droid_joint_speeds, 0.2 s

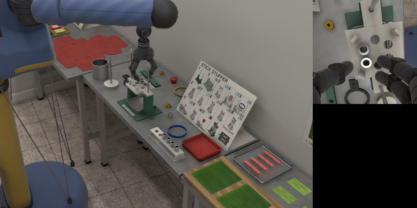R joints 96 42 -115 122 -69 -6 -7, 604 -195 184, -1 2 -100, -100 10 2, 39, tips 0 -32 177, 15 30 178, -15 30 178. Torso joints 810. Base. Camera -200 -2009 1330, 36 75 -56, 90 -43 1

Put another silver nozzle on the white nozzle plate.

[0.07, 0.03, 0.04, -0.05, -0.05, 0.11, -0.07, 0.74, 0.000, 0.000, 0.000, 0.000, 0.000, 0.000, 0.000, 0.000, 0.000, 0.000, 0.000, 0.000, 0.00]
